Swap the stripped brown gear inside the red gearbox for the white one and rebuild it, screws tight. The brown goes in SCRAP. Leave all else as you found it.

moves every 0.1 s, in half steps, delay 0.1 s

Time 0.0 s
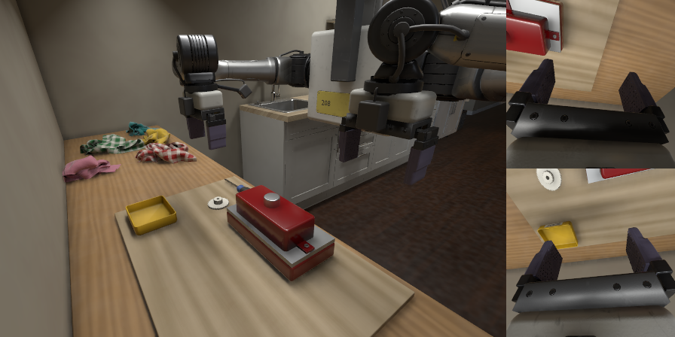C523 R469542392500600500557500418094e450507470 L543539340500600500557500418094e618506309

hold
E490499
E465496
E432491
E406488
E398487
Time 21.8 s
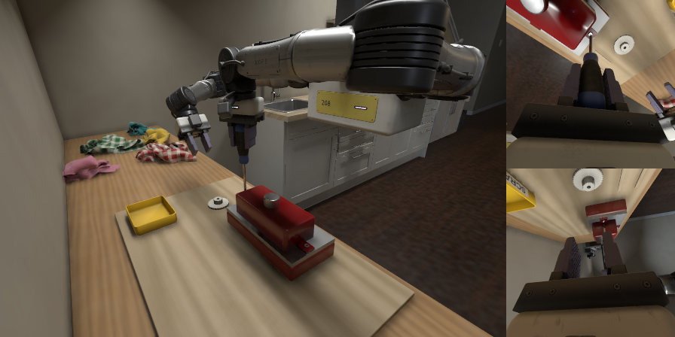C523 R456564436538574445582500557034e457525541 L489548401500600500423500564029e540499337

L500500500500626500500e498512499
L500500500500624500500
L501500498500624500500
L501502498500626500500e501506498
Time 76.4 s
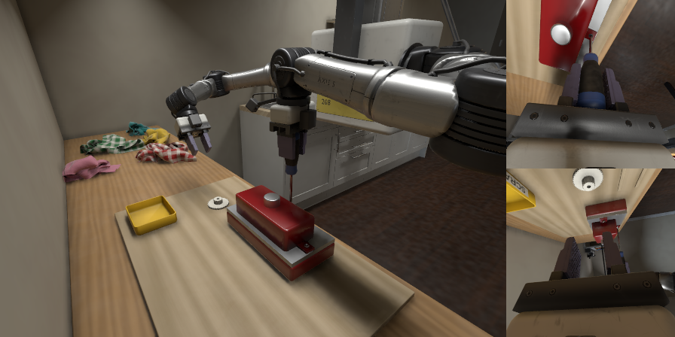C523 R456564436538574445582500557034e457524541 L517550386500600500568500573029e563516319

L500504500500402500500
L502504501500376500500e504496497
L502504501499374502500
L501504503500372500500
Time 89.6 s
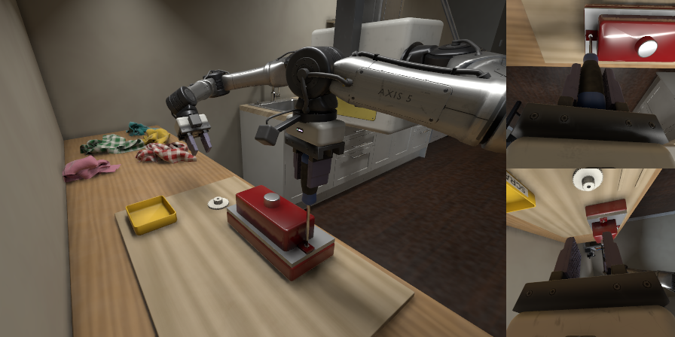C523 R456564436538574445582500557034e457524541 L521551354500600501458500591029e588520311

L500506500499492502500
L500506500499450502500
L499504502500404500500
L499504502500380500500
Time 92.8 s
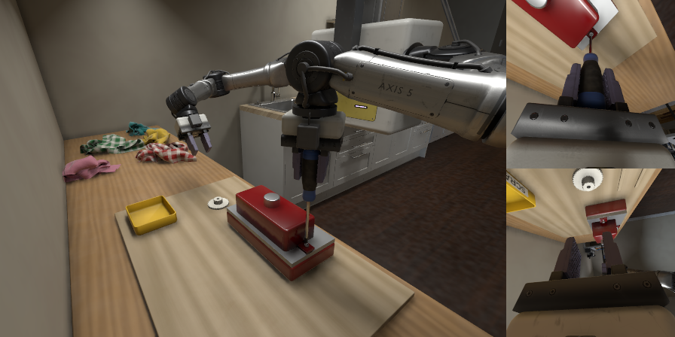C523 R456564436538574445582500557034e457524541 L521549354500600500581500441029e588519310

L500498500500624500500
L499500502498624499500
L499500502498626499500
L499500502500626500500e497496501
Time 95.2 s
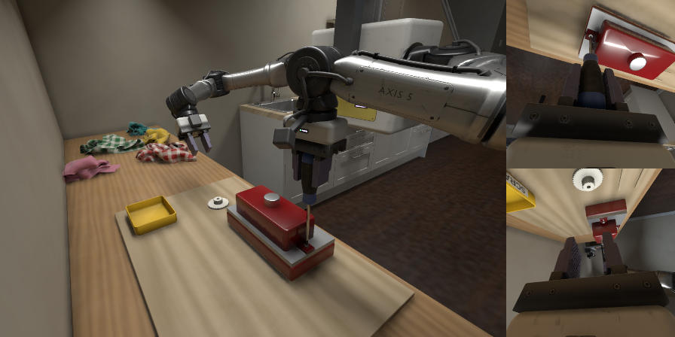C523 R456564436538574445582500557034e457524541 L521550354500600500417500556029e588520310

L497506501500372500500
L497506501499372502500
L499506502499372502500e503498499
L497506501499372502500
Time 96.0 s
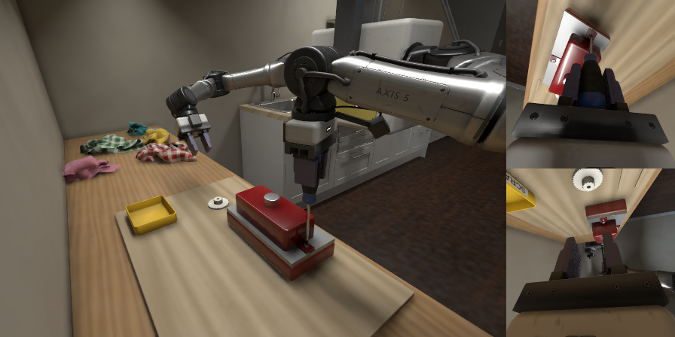C523 R456564436538574445582500557034e457524541 L521550355501600500460501408029e588520311

L496506498499372502500
L496506498499372502500e503498499
L498506499498374504500
L499506497496372503500
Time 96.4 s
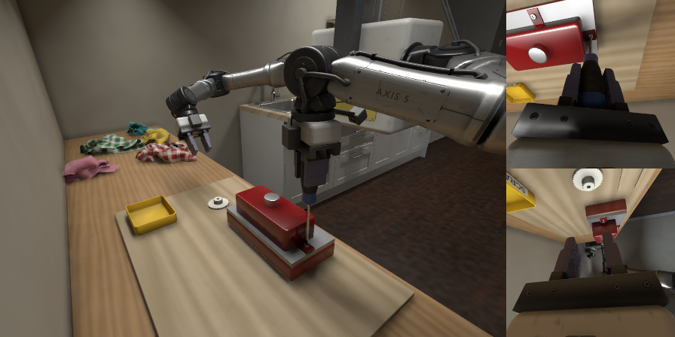C523 R456564436538574445582500557034e457524541 L521550354501600501546500411029e588520311

L499506497498372504500
L499506497497372501500
L499506497497374501500
L499506497497372501500
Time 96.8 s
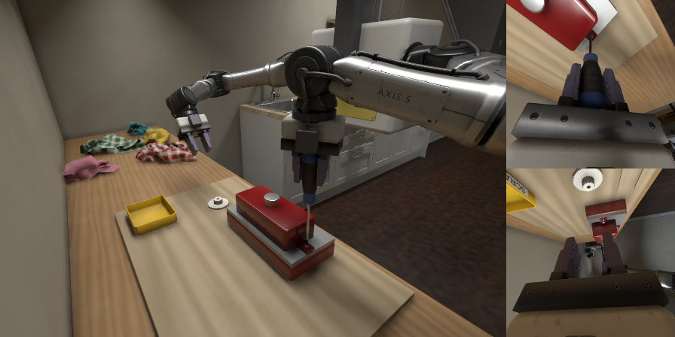C523 R456564436538574445582500557034e457524541 L521550354501600501598499479029e588521311

L501506498497372501500e503496499
L500504500497380501500
L500496500497422501500
L500488500497474501500
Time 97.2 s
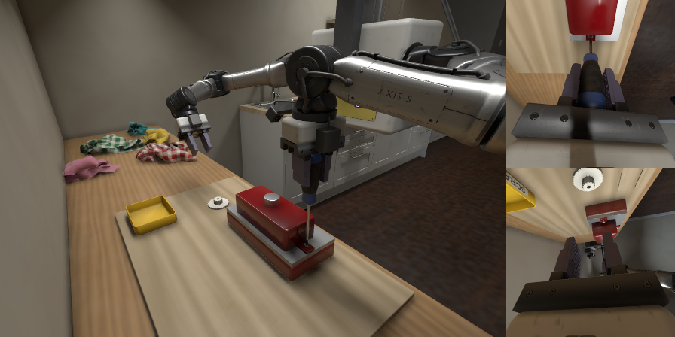C523 R456564436538574445582500557034e457524541 L521550354500600501586499552029e588521311

L501486498499542502500
L499492497499592502500
L498498499500618500500
L499500502500624500500
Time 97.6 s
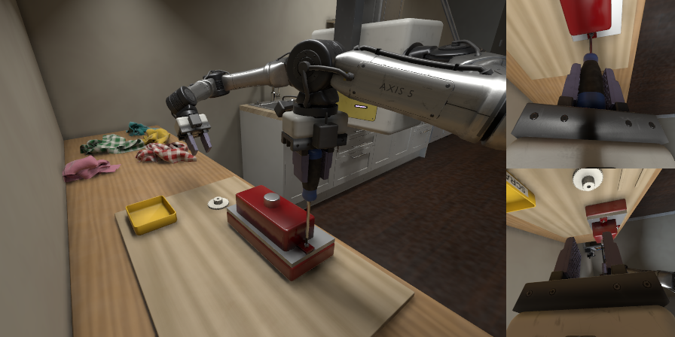C523 R456564436538574445582500557034e457524541 L521548354500600500600500504029e588520311

L499500502500626500500
L498500499500626500500
L498500499498624499500e501494498
L499500502498624499500
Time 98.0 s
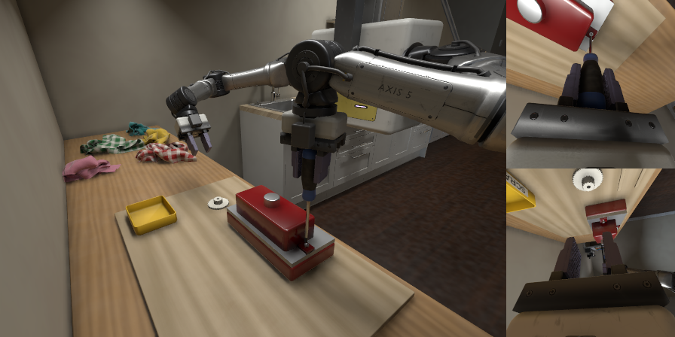C523 R456564436538574445582500557034e457524541 L521549354500600500566500425029e588521311

L499498502500624500500
L499500502500624500500
L500500500500624500500
L500500500500626500500
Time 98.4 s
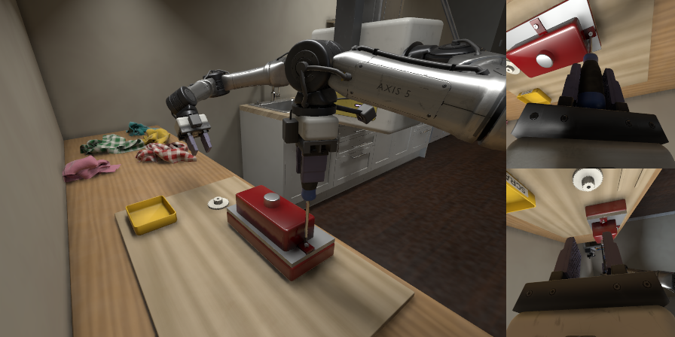C523 R456564436538574445582500557034e457524541 L521549354500600500485500401029e587520311

L500498500500626500500
L502498501500624500500e504494497
L502500501500624500500
L502500501500626500500
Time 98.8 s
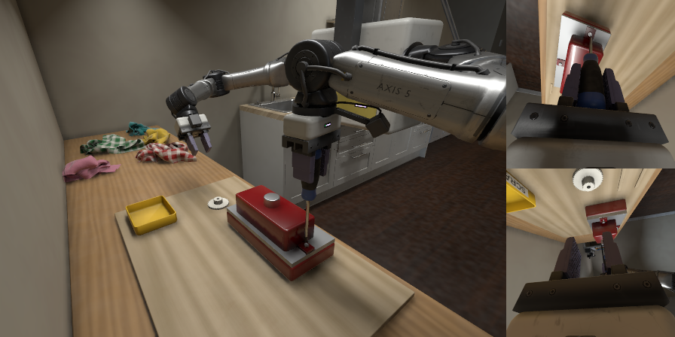C523 R456564436538574445582500557034e457524541 L521548354500600500414500449029e588520311

L500500500500626500500
L500500500500624500500
L500500500499624502500
L502500501499626502500e503494499
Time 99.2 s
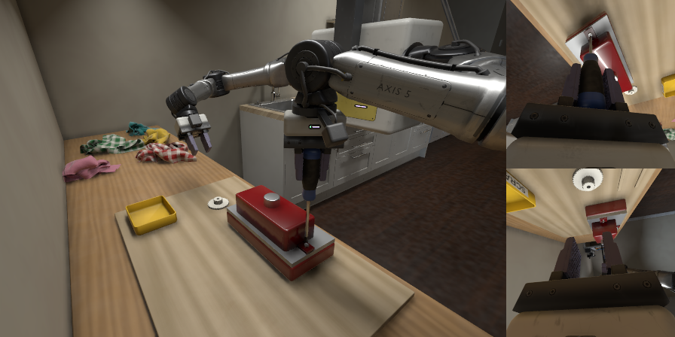C523 R456564436538574445582500557034e457524541 L521549355500600500406500534029e588521311

L501502498500626500500
L501504498500616500500
L501512498500576500500
L500514500
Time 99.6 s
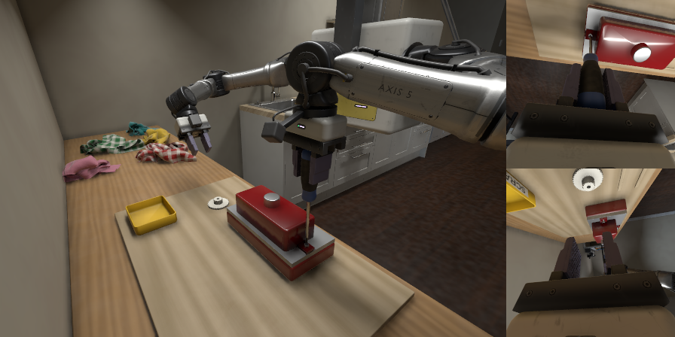C523 R456564436538574445582500557034e457524541 L521550354500600500455500589029e588521311

L500510500
L500506500500500500500
hold
hold
L499506502500450500500
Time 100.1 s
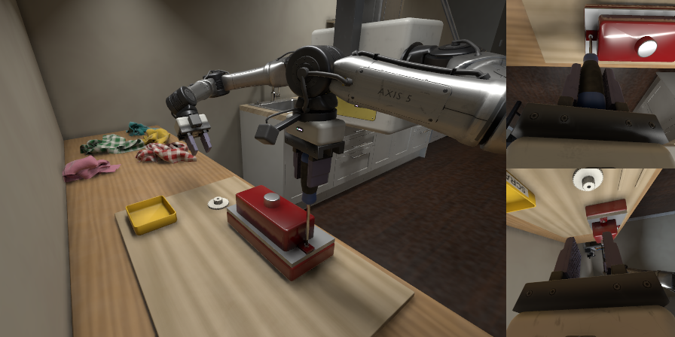C523 R456564436538574445582500557034e457524541 L521550354500600500458500591029e588521311

L499506502500402500500
L499506502500376500500
L499506502499374502500
L499506502499372502500e503500499
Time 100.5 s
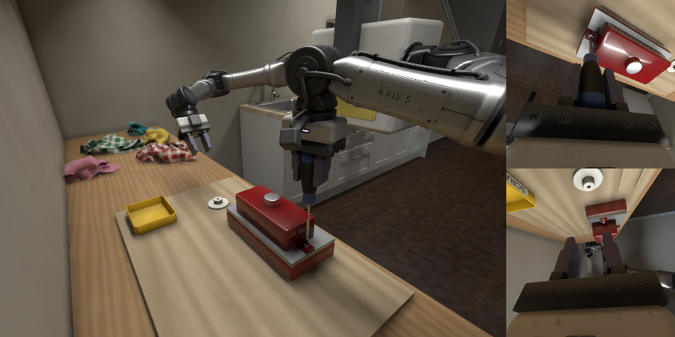C523 R456564436538574445582500557034e457524541 L521550354501600500412500547029e588522311

L499506502499372502500
L497506501499372502500
L497506501499372502500
L497506501499372502500
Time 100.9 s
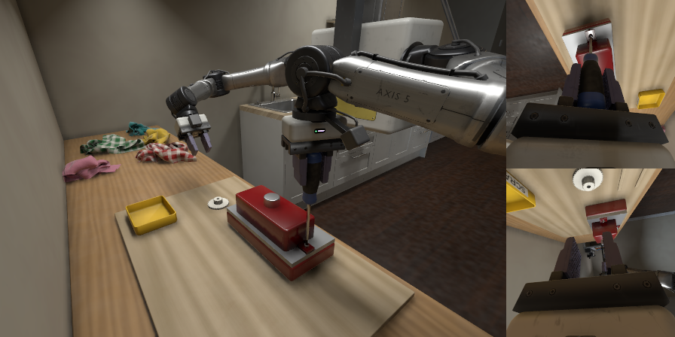C523 R456564436538574445582500557034e457524541 L521550355501600500408501462029e587522311

L498506499501372503500e502500501
L498506499499374502500
L498506499498374504500
L498506499498372504500
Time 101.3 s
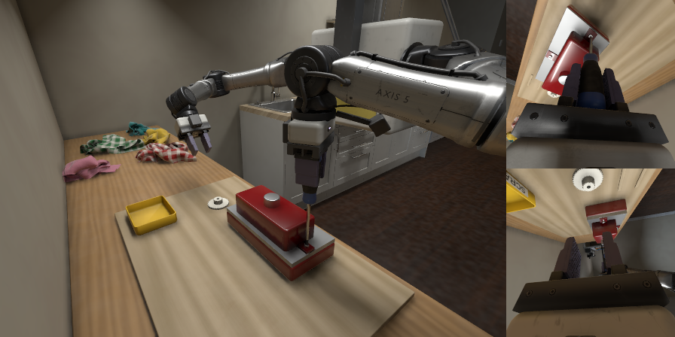C523 R456564436538574445582500557034e457524541 L521550354501600501471501404029e587522311

L496506498498372504500
L496506498499372502500
L496506498497372501500e504488497
L498506499496372503500e507472495
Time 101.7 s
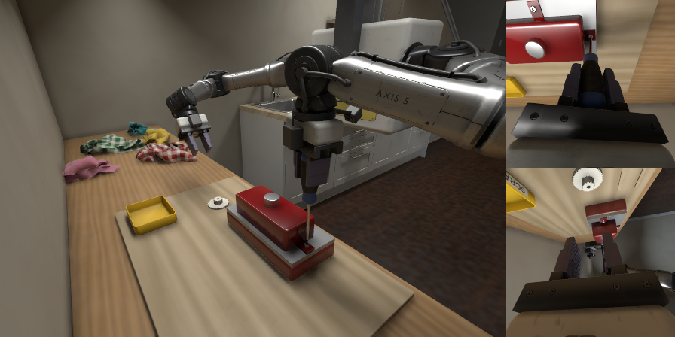C523 R456564436538574445582500557034e457524541 L521550354501600501555500417029e587522311

L501506498496372503500
L501506498496372503500
L501506498497374501500
L499504497497374501500
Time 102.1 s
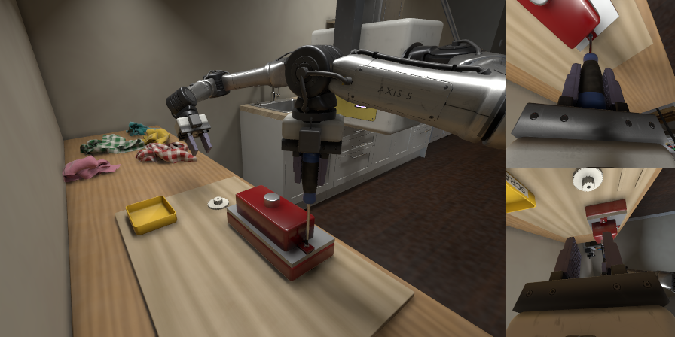C523 R456564436538574445582500557034e457524541 L521550354501600501600500490029e588519310

L501504498497380501500
L501496498497420501500
L501488498497474501500
L499486497499542502500e497488501
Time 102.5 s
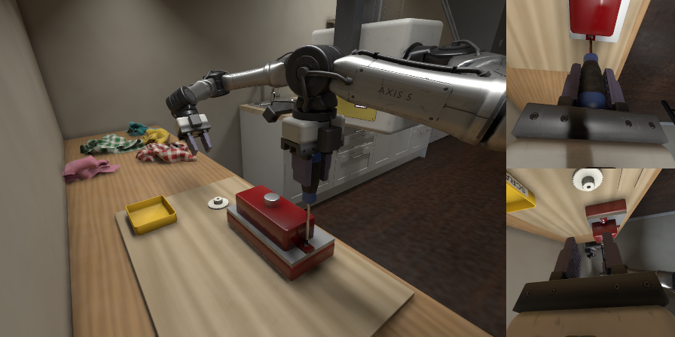C523 R456564436538574445582500557034e457524541 L521550354500600501585500553029e588520310

L498492499500592500500e501488498
L499498502500618500500
L499500502500624500500
L499500502500626500500
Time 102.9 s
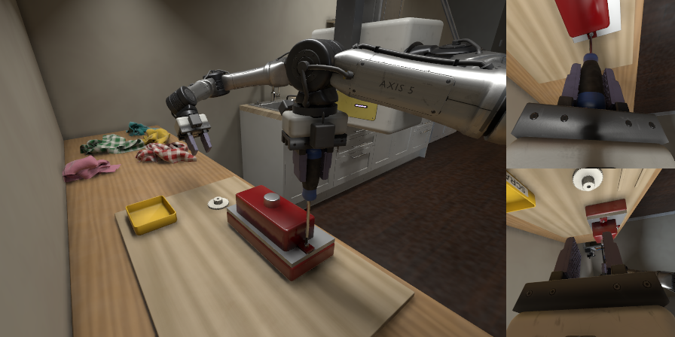C523 R456564436538574445582500557034e457524541 L521548354500600500600500493029e588518310

L498498499500624500500
L498498499500624500500
L500500500500626500500
L500500500498626499500e501496498
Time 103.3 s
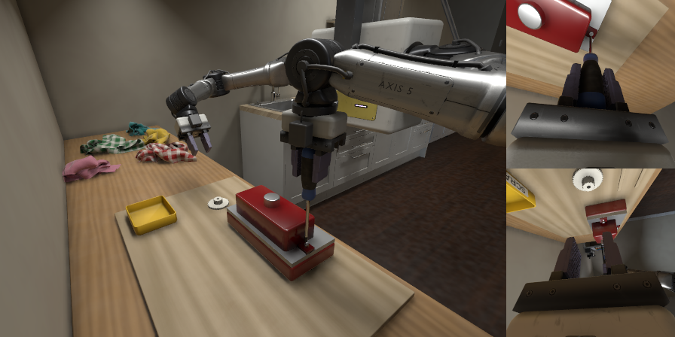C523 R456564436538574445582500557034e457524541 L521548354500600500558500418029e588519310

L500500500498624499500
L499500502500624500500
L499500502500624500500
L502500501500626500500
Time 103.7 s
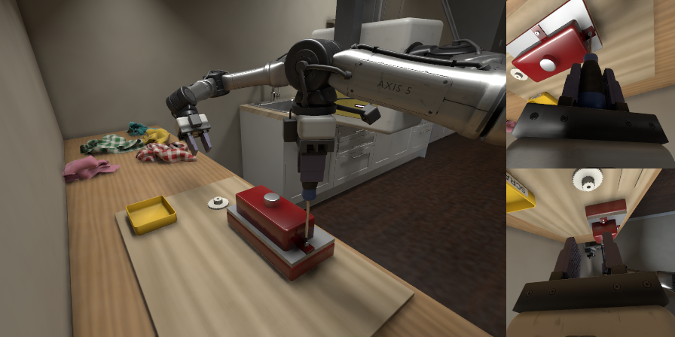C523 R456564436538574445582500557034e457524541 L521548354500600500474500403029e587519311

L502500501500626500500e500496500
L502500501500624500500
L500498500500624500500
L500498500500626500500
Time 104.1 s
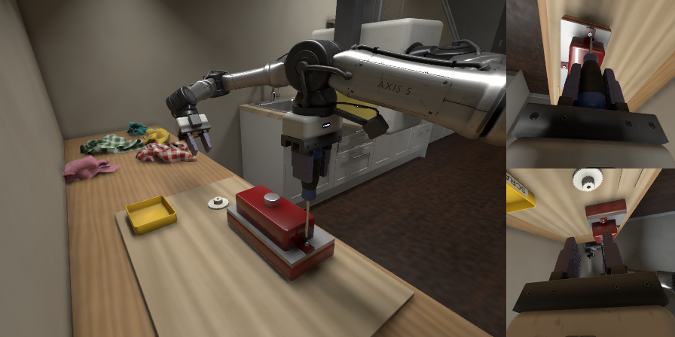C523 R456564436538574445582500557034e457524541 L521548355500600500409500459029e588519310

L500500500500626500500
L502500501500626500500e503498499
L503500499500624500500
L501502498500624500500
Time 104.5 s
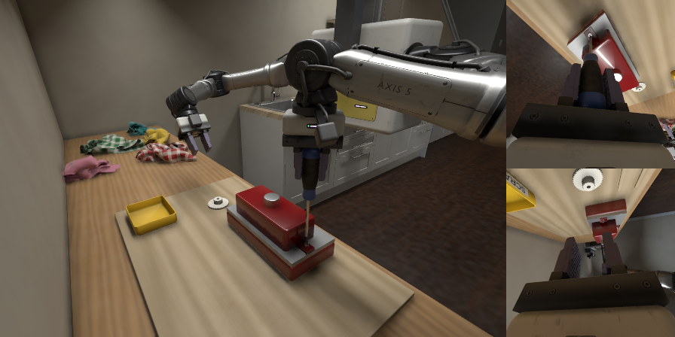C523 R456563436538574445582500557034e457524541 L521548355500600500411500545029e588519310

L501506498500616500500
L500510500500576500500
L500514500500532500500
L500512500
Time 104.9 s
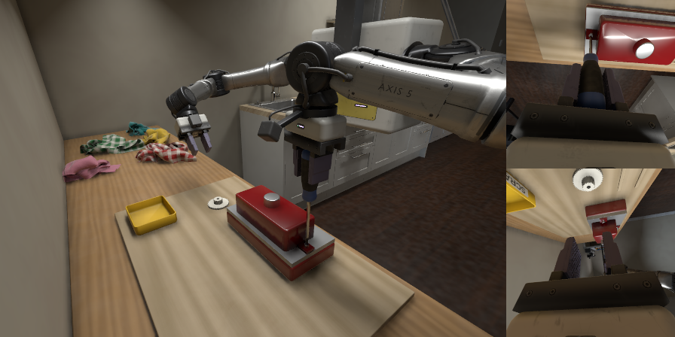C523 R456564436538574445582500557034e457524541 L521550354500600500457500590029e588520311

hold
hold
hold
L500506500499450502500e503498499
